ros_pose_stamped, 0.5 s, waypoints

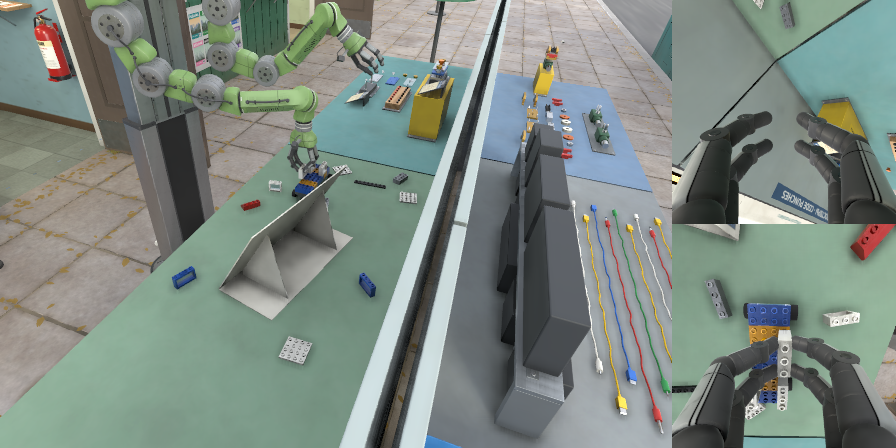R 510 129 110, 0 -2 -100, -95 -32 1, 9, tips 18 -11 145, 18 14 145, -18 12 146, -18 -13 145. L 562 497 396, 63 39 -67, -77 43 -47, 26, tips 19 21 146, 18 -21 146, -18 -21 147, -18 21 146. Base. Camera 1356 -907 880, -44 66 -61, 81 58 5
right_pose: {position: {x: 0.5098, y: 0.1292, z: 0.1103}, orientation: {x: 0.813, y: -0.582, z: 0.003, w: 0.008}}
right_gripper: {position: 0.0085}
right_thumb: {thumb_x: 0.0180, thumb_y: -0.0107, thumb_z: 0.1454}
right_index: {index_x: 0.0184, index_y: 0.0139, index_z: 0.1454}
right_middle: {middle_x: -0.0184, middle_y: 0.0117, middle_z: 0.1459}
right_ring: {ring_x: -0.0184, ring_y: -0.0129, ring_z: 0.1453}
left_pose: {position: {x: 0.5618, y: 0.4971, z: 0.3964}, orientation: {x: -0.533, y: 0.742, z: -0.027, w: 0.404}}
left_gripper: {position: 0.0263}
left_thumb: {thumb_x: 0.0188, thumb_y: 0.0211, thumb_z: 0.1463}
left_index: {index_x: 0.0184, index_y: -0.0212, index_z: 0.1463}
left_middle: {middle_x: -0.0184, middle_y: -0.0210, middle_z: 0.1468}
left_ring: {ring_x: -0.0184, ring_y: 0.0209, ring_z: 0.1464}
base: {forward: 0.0000, left: 0.0000, turn_left: 0.000}

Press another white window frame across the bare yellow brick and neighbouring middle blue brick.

right_pose: {position: {x: 0.5096, y: 0.1301, z: 0.0928}, orientation: {x: 0.813, y: -0.582, z: 0.002, w: 0.009}}
right_gripper: {position: 0.0000}
right_thumb: {thumb_x: 0.0177, thumb_y: 0.0185, thumb_z: 0.1265}
right_index: {index_x: 0.0194, index_y: -0.0289, index_z: 0.1145}
right_middle: {middle_x: -0.0184, middle_y: -0.0314, middle_z: 0.1137}
right_ring: {ring_x: -0.0174, ring_y: 0.0281, ring_z: 0.1172}
left_pose: {position: {x: 0.5617, y: 0.4973, z: 0.3964}, orientation: {x: -0.533, y: 0.742, z: -0.027, w: 0.404}}
left_gripper: {position: 0.0260}
left_index: {index_x: 0.0184, index_y: -0.0210, index_z: 0.1465}
left_middle: {middle_x: -0.0184, middle_y: -0.0213, middle_z: 0.1469}
left_ring: {ring_x: -0.0184, ring_y: 0.0212, ring_z: 0.1465}
base: {forward: 0.0001, left: -0.0002, turn_left: 0.000}
